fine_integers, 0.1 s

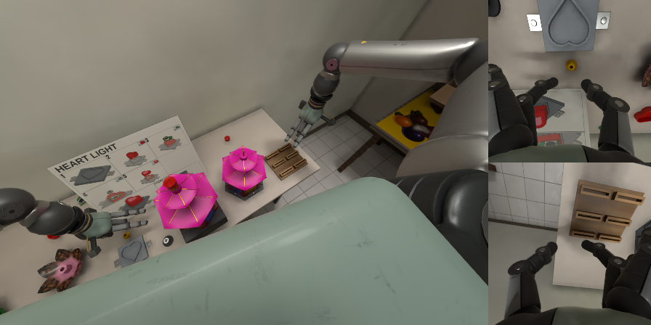R 484 -441 927, 0 0 -100, -44 90 0, 38, tips 0 -29 144, 23 103 129, 0 27 146, -23 100 132. L 353 385 848, 0 0 -100, -12 99 0, 36, tips 0 28 145, 23 -101 131, 0 -26 147, -23 -103 129. Base. Head -20 60. Camera 117 -23 1489, 47 -17 -87, -34 -94 0
48438,-44107,92654,7158,-30584,21,3825,0,-2896,14443,2303,10260,12882,0,2699,14608,-2303,9980,13167,35314,38483,84835,-1821,31321,-43,3649,0,2794,14513,2303,-10094,13072,0,-2625,14678,-2303,-10273,12892,0,0,0,-3500,10454

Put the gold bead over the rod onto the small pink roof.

48436,-44115,92650,7160,-30589,-2,3836,0,-2909,14437,2303,10267,12874,0,2772,14601,-2303,10393,12771,34890,38555,83975,-1964,31402,14,3630,0,2751,14455,2303,-10316,12893,0,-2613,14647,-2303,-10294,12870,6,-2,3,-3499,10453
